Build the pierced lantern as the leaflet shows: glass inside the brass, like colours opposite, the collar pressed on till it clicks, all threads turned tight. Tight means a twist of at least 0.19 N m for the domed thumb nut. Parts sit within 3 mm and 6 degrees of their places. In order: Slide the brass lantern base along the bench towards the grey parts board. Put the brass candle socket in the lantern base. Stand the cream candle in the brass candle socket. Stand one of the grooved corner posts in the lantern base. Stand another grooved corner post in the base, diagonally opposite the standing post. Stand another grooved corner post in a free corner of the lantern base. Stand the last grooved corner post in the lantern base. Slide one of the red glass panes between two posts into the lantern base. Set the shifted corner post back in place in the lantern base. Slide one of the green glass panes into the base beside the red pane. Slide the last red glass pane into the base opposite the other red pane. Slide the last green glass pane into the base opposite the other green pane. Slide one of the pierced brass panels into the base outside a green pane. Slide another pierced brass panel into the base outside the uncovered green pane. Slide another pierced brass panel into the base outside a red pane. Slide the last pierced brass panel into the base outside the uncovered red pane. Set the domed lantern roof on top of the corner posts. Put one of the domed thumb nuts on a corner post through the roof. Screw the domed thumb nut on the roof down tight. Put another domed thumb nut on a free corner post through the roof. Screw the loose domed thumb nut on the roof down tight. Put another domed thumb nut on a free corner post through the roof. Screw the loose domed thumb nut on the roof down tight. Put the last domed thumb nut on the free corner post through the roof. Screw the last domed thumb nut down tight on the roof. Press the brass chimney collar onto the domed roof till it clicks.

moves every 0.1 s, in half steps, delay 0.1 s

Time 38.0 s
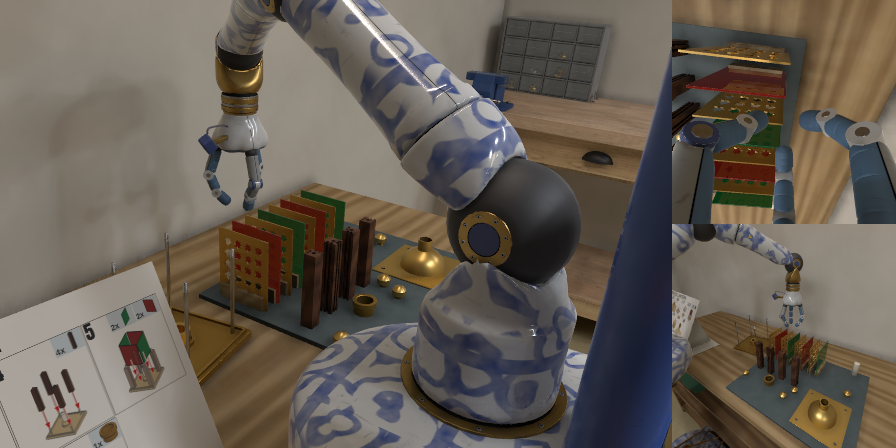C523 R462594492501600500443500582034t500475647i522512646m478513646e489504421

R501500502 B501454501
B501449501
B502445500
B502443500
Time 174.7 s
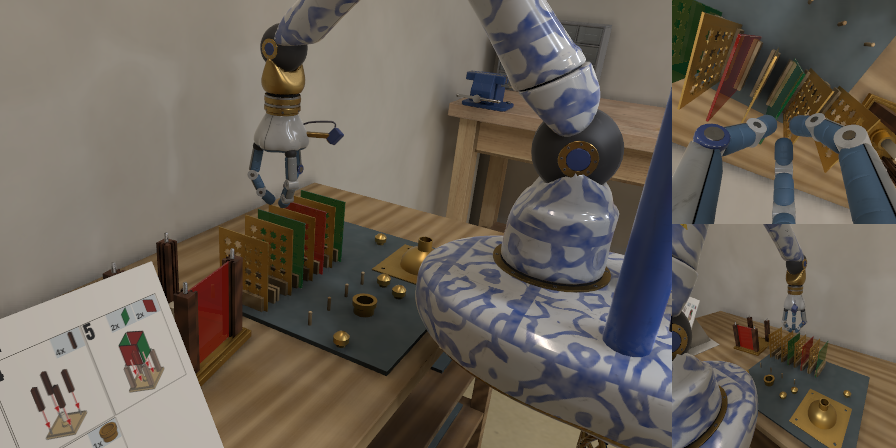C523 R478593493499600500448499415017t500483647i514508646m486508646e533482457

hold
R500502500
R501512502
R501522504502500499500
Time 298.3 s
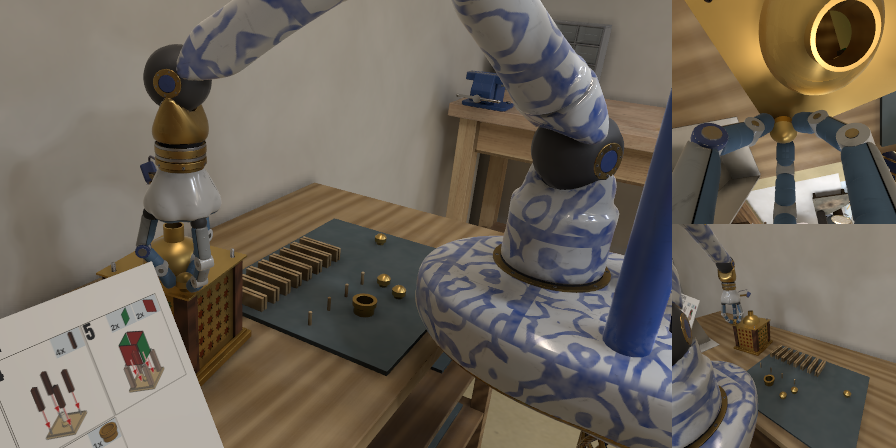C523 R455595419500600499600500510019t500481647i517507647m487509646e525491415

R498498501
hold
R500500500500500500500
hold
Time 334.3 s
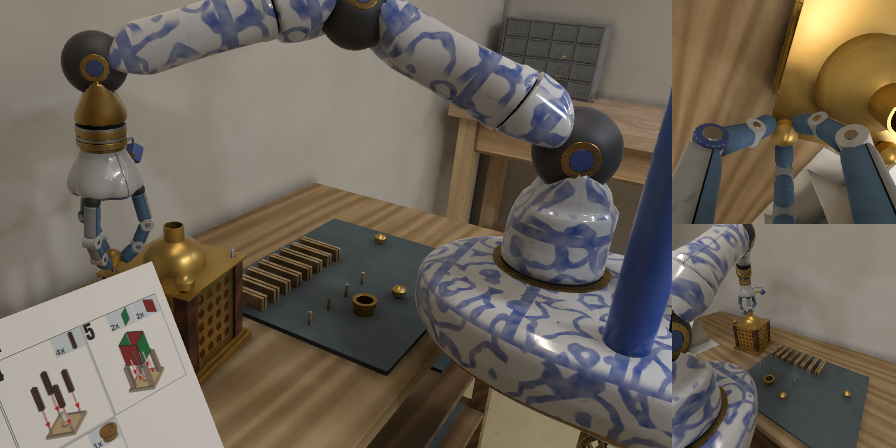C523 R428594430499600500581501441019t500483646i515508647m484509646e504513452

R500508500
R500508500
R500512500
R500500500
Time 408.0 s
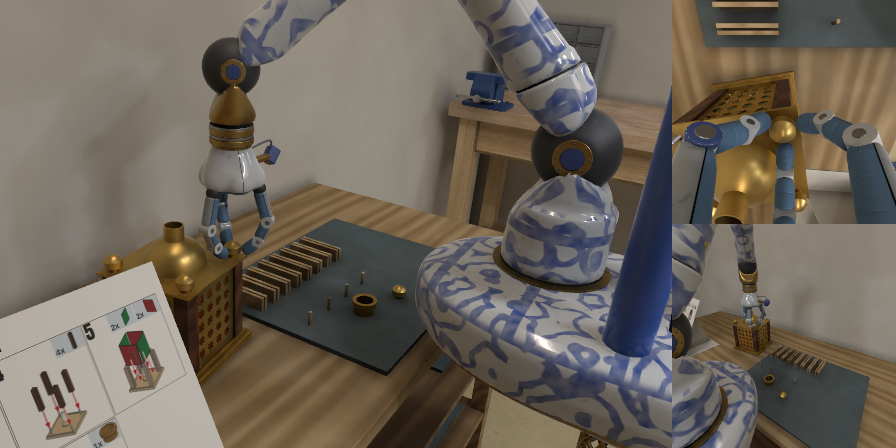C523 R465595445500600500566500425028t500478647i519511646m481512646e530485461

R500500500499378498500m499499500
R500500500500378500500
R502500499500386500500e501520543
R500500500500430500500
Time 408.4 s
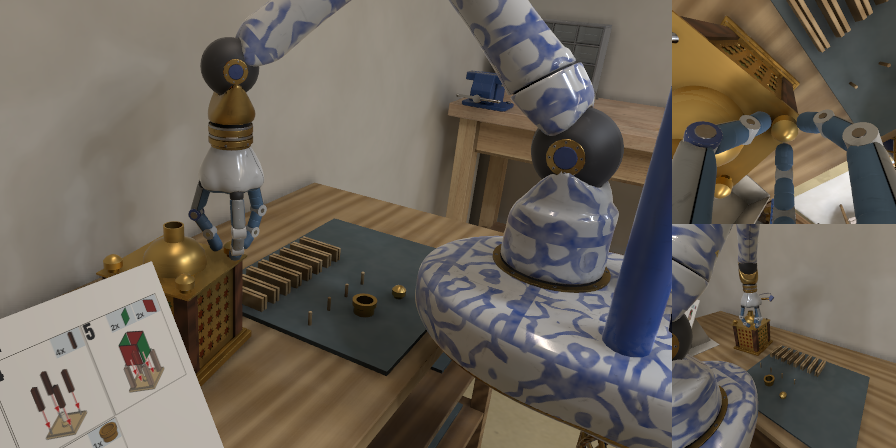C523 R465595445500600500600500504029t500478647i519511646m480511646e530489469

R500500503500474500500
hold
hold
R500498500500516500500t500503500i498499500m502499500
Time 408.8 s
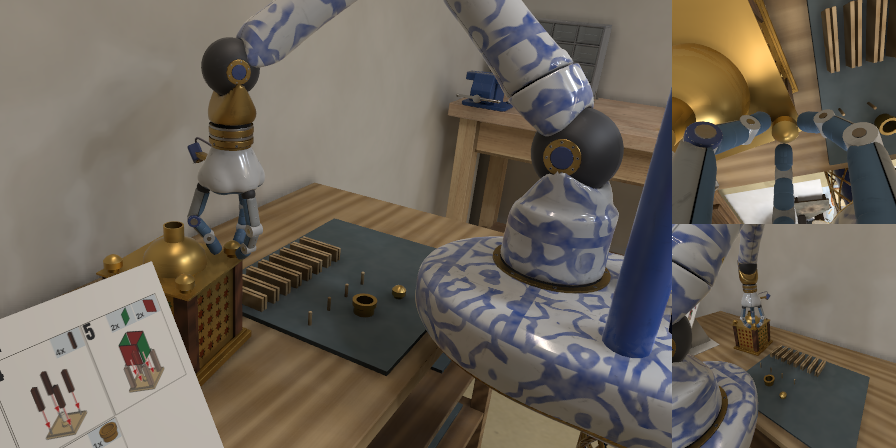C523 R466595446500600500597500525029t500478647i519511646m480511646e530490471

R500498500500534500500t500505500i496498500m504498500
R502500499500568500500t500505500i496498500
R500500500500602500500i500499500m504498500
R500500500500618500500t500500499i501500500m504498501
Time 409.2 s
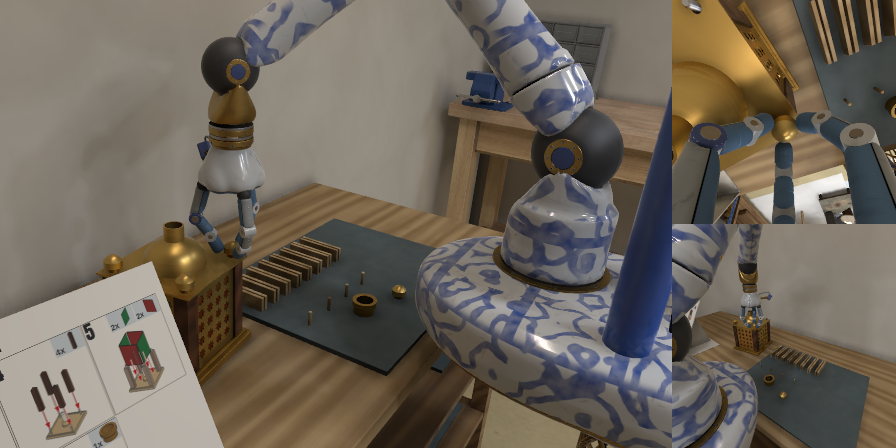C523 R466595446500600500599500489023t500481647i518510647m484509646e530488467

R500500500501620502500t500500499m504498500
R501498502501622502500t500506498i494497498m503498498
R503498500500622500500t500511496i488494495m509494494
R501498502500622500500t500516493i483491491m514490490
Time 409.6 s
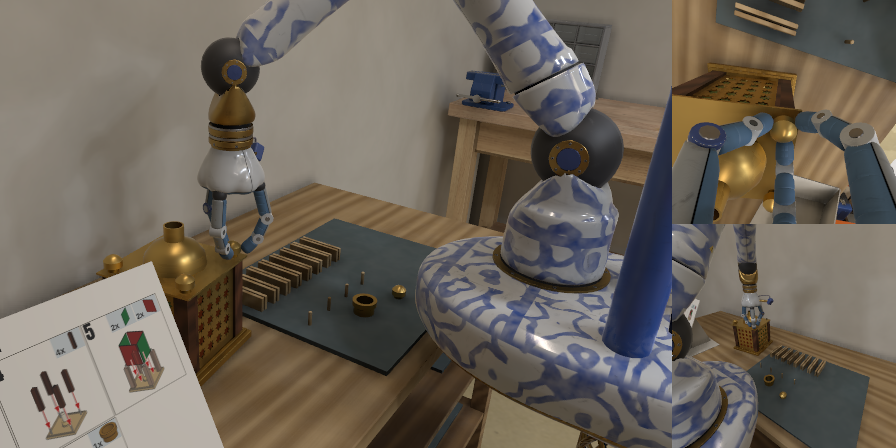C523 R465595446500600500563500422022t500480647i518510647m486509647e530485461

R500498500500622500500m515490490
R502498499501620502500i486490492
R502498499501620502500
R502498499500622500500
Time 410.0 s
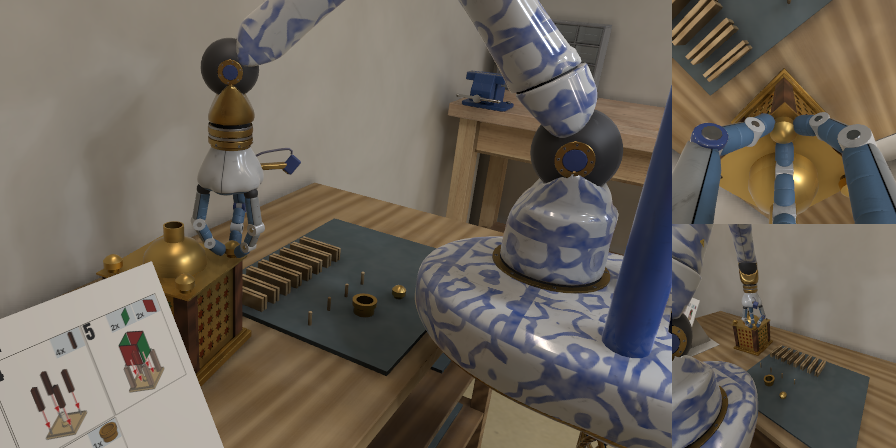C523 R465595446500600500478500402019t500482647i515510646m486509646e530484454

R503498500500622500500
R503498500500622500500
R502496499500620500500
R502496499500620500500
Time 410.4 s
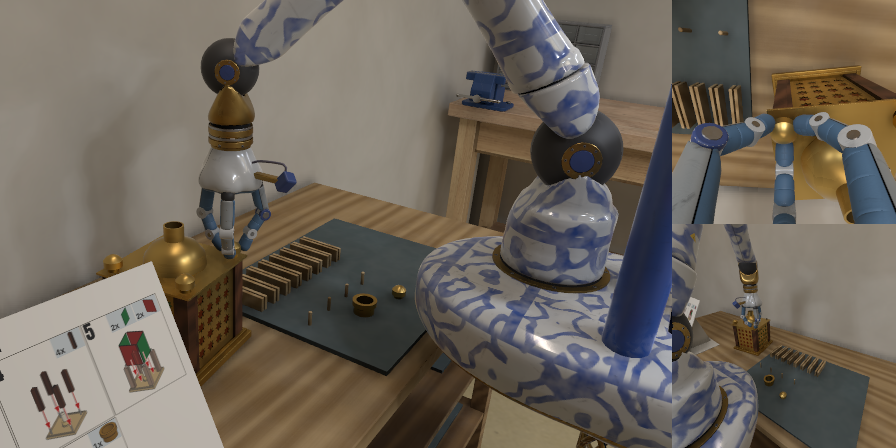C523 R465595446500600500406500467019t500482647i515510646m486509646e530483446

R502498499501620502500
R502498499501622502500i487489492m515489491
R500496497500622500500
R500496497500622500500
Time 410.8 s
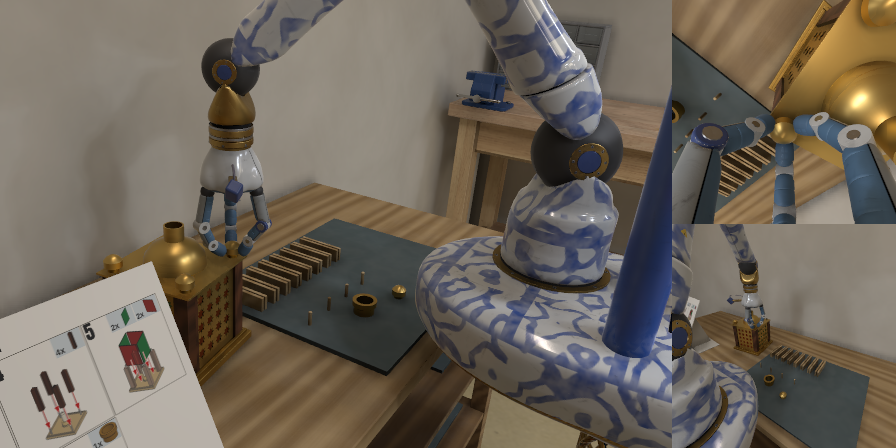C523 R465595446500600500415500553019t500482647i515510646m486509646e529483440

R500498497501620502500
R500498497501620502500
R500496497500622500500
R499496498500622500500
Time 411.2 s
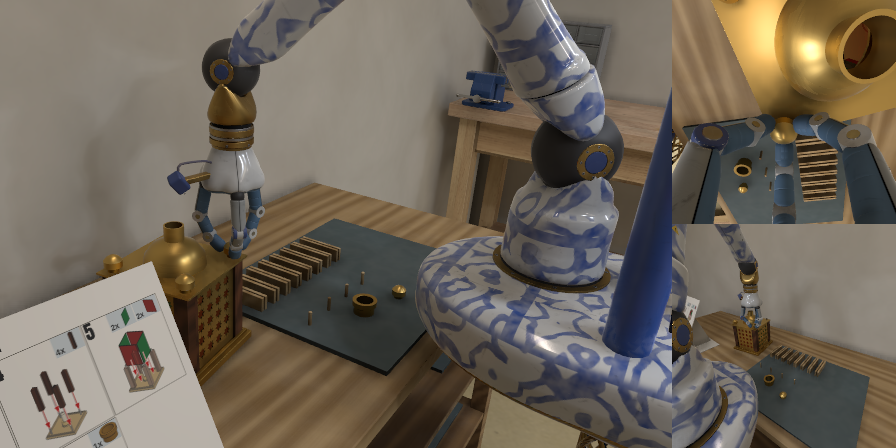C523 R465595446500600500488500599019t500482646i515510646m486509646e529483434

R499498498501622502500
R499496498503620500500i487489492m515488490
R499496498500618500500
R499496498500606500500
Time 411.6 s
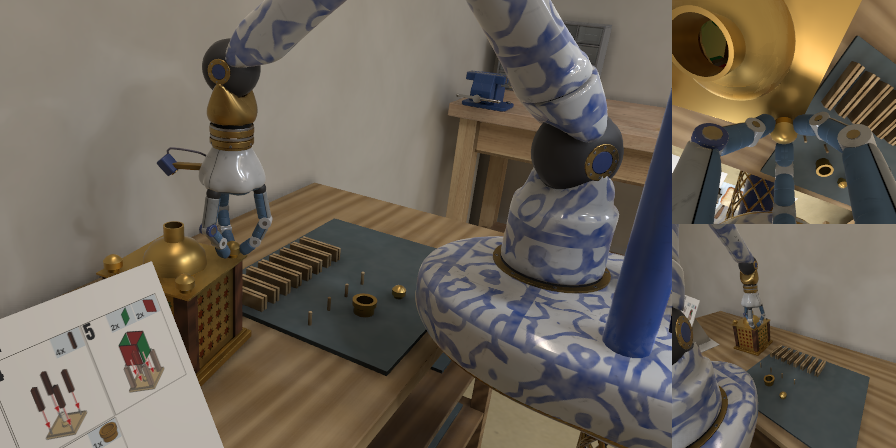C523 R465596446500600500570500572019t500482646i515510646m486509646e528485427

R500496500501586502500
R498496501501548502500
R498496501500516500500
hold
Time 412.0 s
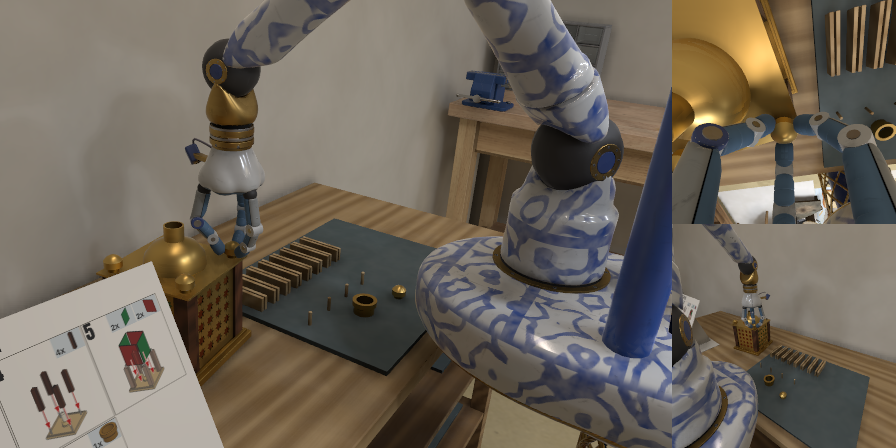C523 R465596446500600500596500529019t500482646i515509646m485509646e528486424

hold
R500496500500486500500t500510496i490491495m511491493
R498496501500466500500t500504499i497497499m504497498
R498496501500430500500t500499500i501500500m500501500
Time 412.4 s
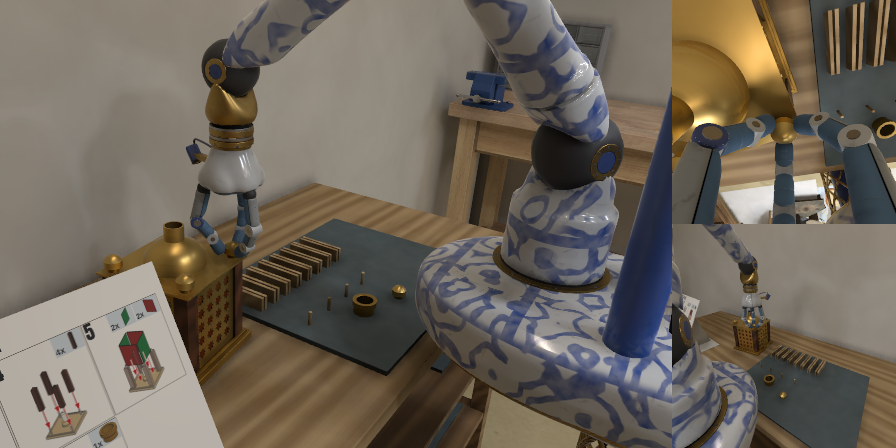C523 R465596446500600500594500534019t500482647i515510646m485508646e528485425

R500498500500398500500i501500500m500501500
R500498500499380498500t500498499i502501499m500501499
R500500500499378498500t500498499i502501499m499501499
R500500500500378500500t500497500i502501500m498502500
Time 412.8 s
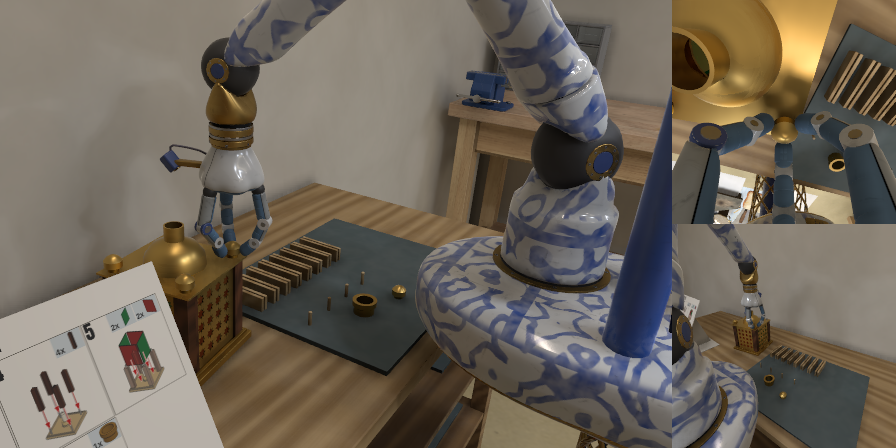C523 R465595446500600500546500589024t500480646i517511646m483510647e528484431

R502500499500378500500
R502500499499380498500
R501500502499380498500
R501500502499380498500m499500500
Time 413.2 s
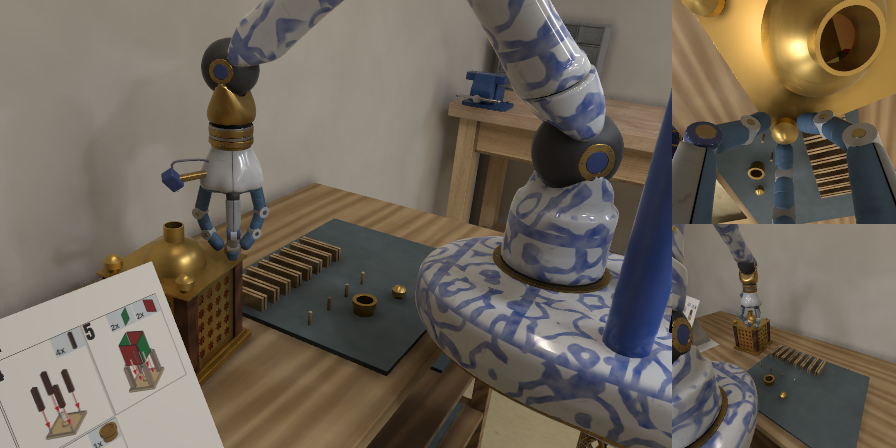C523 R465595446500600500459500591028t500478647i519512646m481511647e529483438

R500500500499378498500
R500500500499378498500i501500500
R500500500500378500500
R500498500500378500500
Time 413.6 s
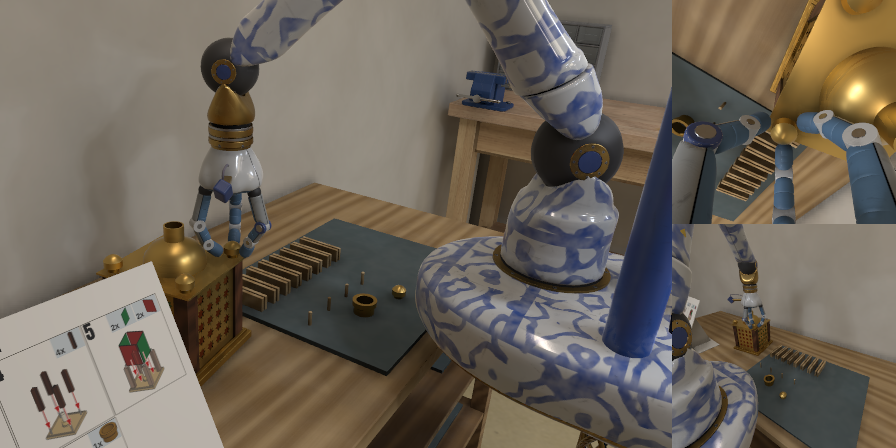C523 R465595446500600500403500525029t500478647i519512647m481511647e530483444

R500498500499380498500
R500500500499380498500
R502500499499378498500
R502500499499378498500e500502523
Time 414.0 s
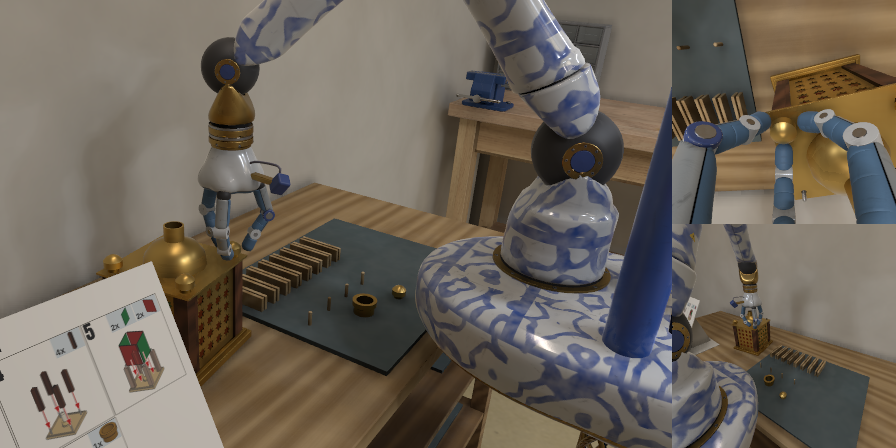C523 R465595446500600500420500440029t500478647i520512647m480511647e530483451

R500500500500380500500
R500500500500378500500
R500500500499380498500
R500500500499380498500
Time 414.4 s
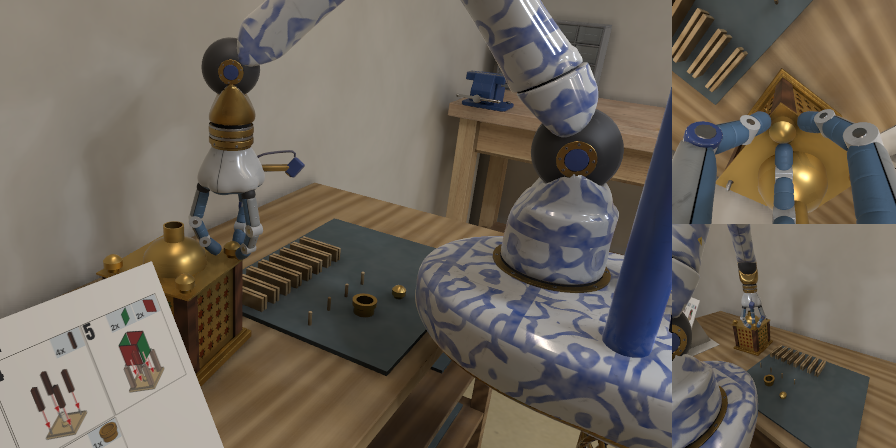C523 R465595446500600500497500400029t500478647i520512647m480511647e530484457

R500500500500378500500
R502500499500378500500
R502500499500378500500
R500500500500380500500
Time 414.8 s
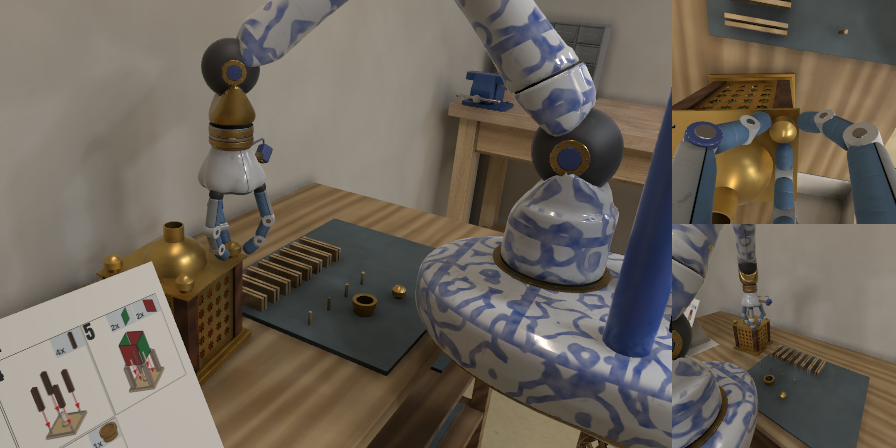C523 R465595446500600500576500435029t500478647i520512647m480511647e530486464

R500500500499382498500
R500498500499396498500
R500500500500416500500
R502500499500450500500e500512523
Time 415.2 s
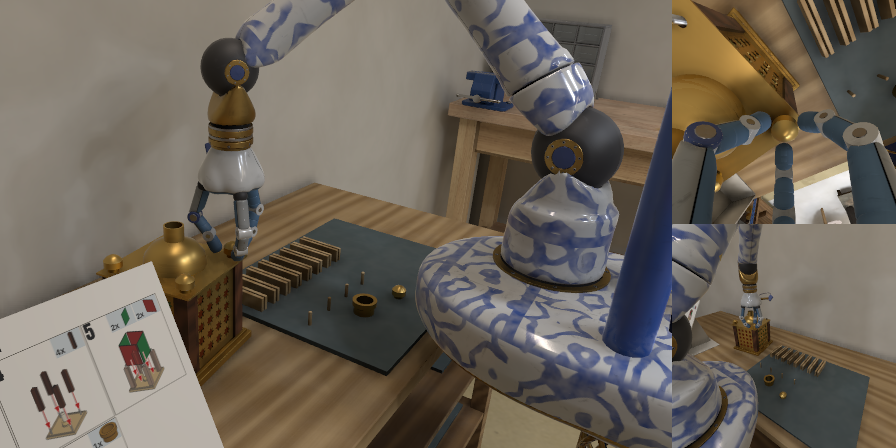C523 R465595446500600500599500510029t500478647i520512647m480511647e530489471

hold
hold
R500500500
R500500500500504500500t500503500i498498500m503498500
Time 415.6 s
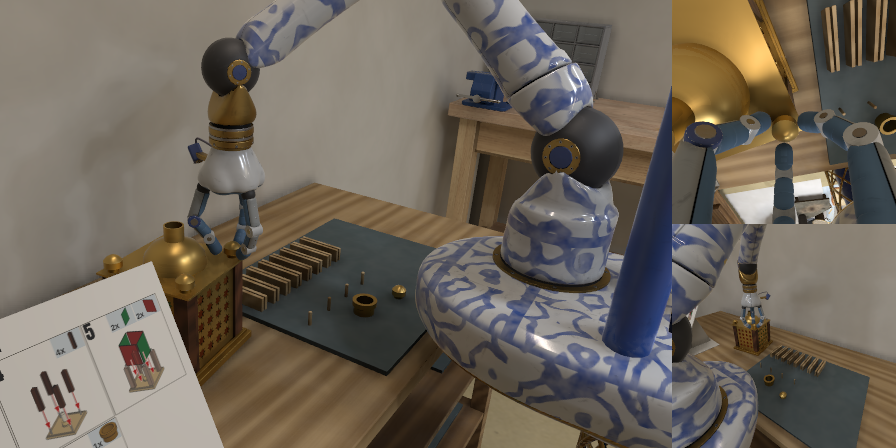C523 R466595445500600500597500525029t500478647i520512647m480511647e530490473

R500500500500514500500t500505500i496497500m505497500
R500500500500532500500t500505500
R500500500500568500500i499500500m505497500
R500500500500602500500t500499500m505497500
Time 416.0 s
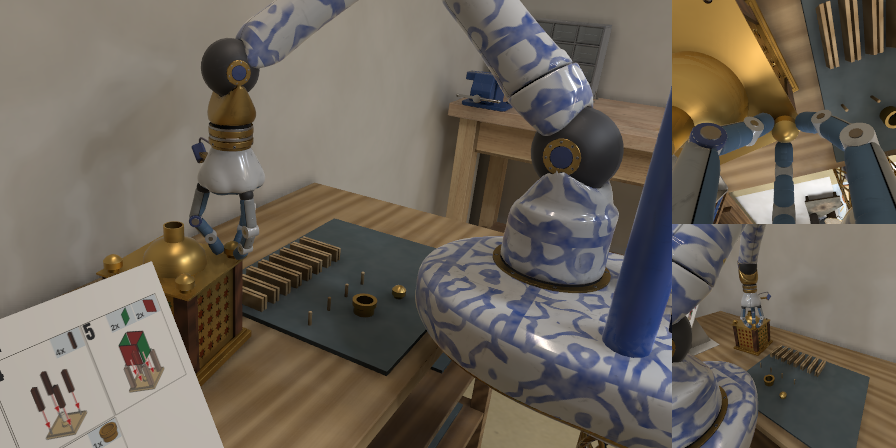C523 R465595446500600500600500507022t500481647i518510647m485509647e530489470

R500498500501618502500t500504498i495498498m504498498
R501498502501620502500t500512495i486492493m511493493
R501498502501620502500t500519491i480488488m518488487
R501498502500620500500t500520490i478487487m520486486
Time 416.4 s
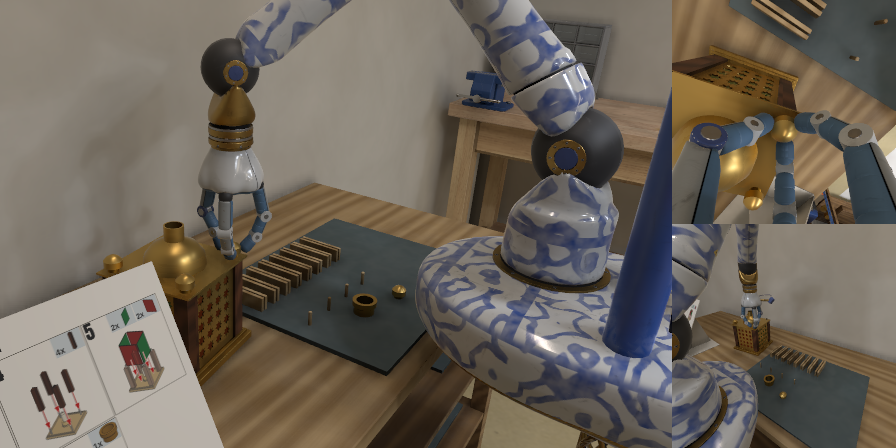C523 R465595446500600500571500429019t500481647i516509646m487509647e530486462

R503498500500622500500i480488488
R503496500500622500500
R503496500500622500500
R503496500500622500500
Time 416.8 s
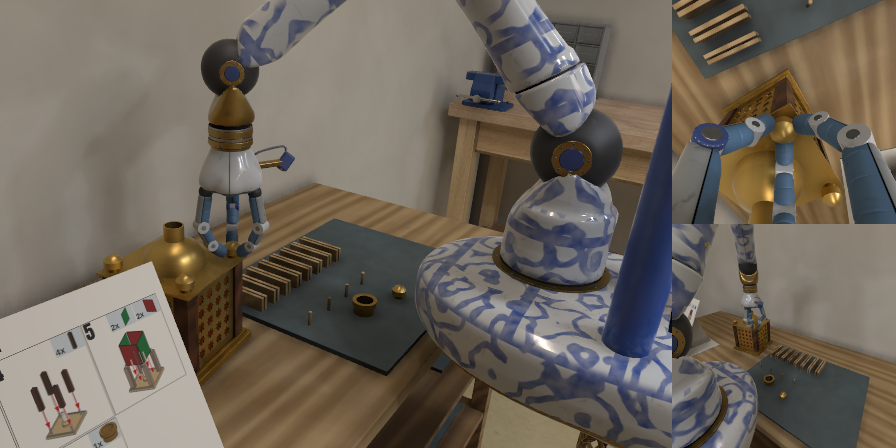C523 R465596446500600500489500401018t500482647i515509646m487508646e530484456

R504496499500622500500
R503496497500618500500
R503496497500602500500
R503496497500586500500
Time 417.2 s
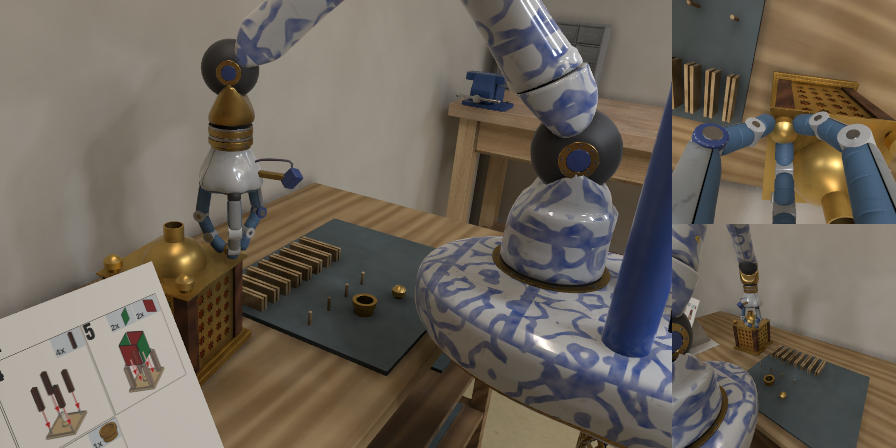C523 R465596446500600500417500444018t500482647i515509646m486508647e530483449

R503496497500576500500i481487488m520485485
R503496497500574500500
R503496497500576500500
R502496496500576500500
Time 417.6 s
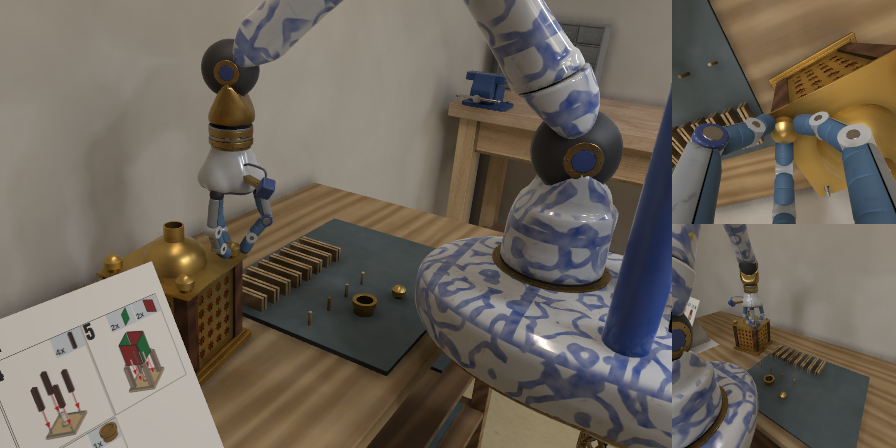C523 R465596446500600500400500499018t500482647i515509646m486508646e529483446

R502496496500576500500
R502496496500574500500i482486488
R500496497501574502500
R500496497501576502500
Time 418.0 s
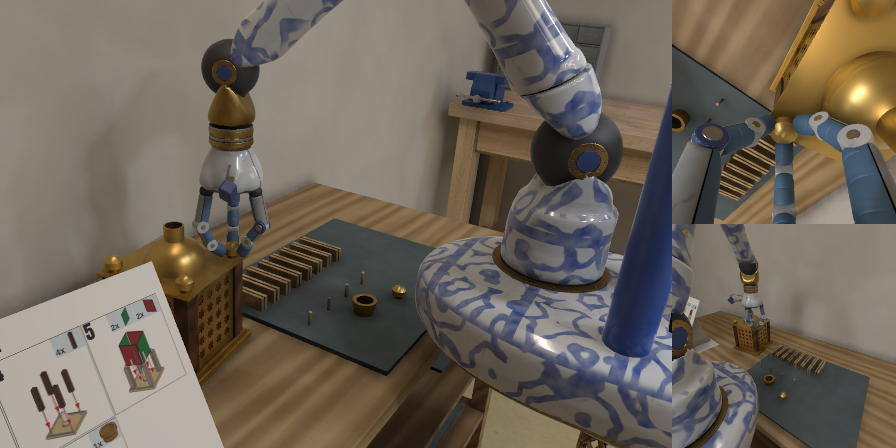C523 R465596446500600500415500552018t500482647i515509646m486508646e529483442

R500496497500576500500
R500496497500574500500
R499496496500574500500
R499496496501576502500
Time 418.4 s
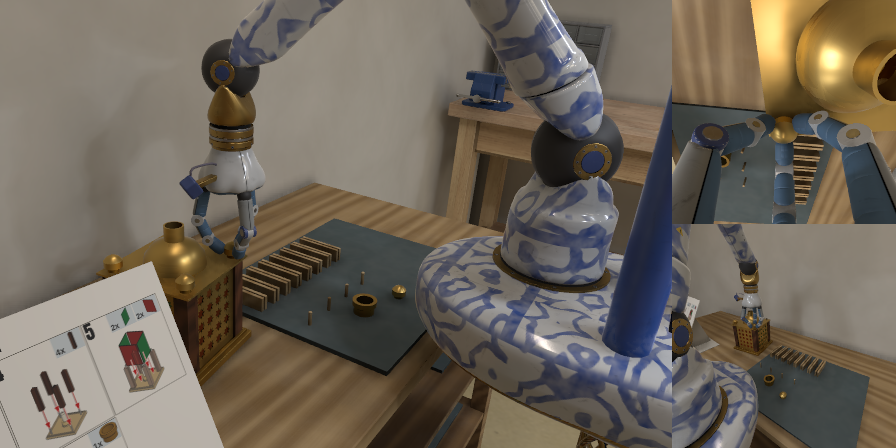C523 R465596446500600500455500590018t500482647i516508646m487508646e529483438

R499496496501576502500
R497496497501576502500m519483486
R497496497500576500500
R500500500500500500500i480490489m518481486
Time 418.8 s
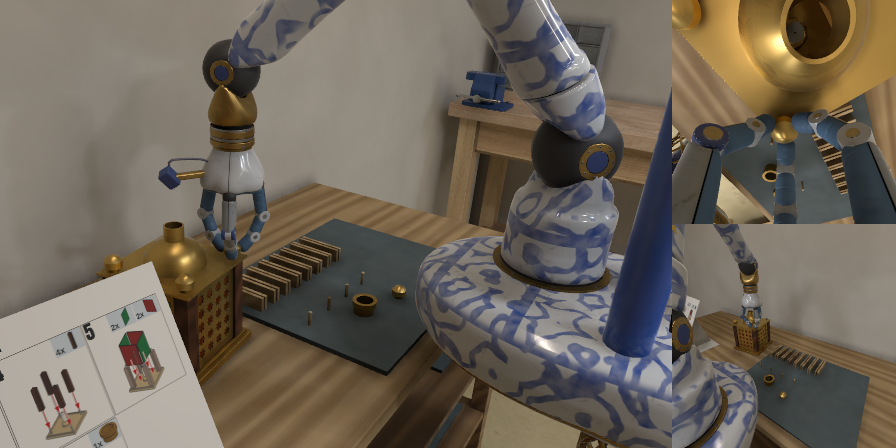C523 R466596446500600500510500600018t500482647i517506646m488510646e529483434

hold
hold
hold
hold
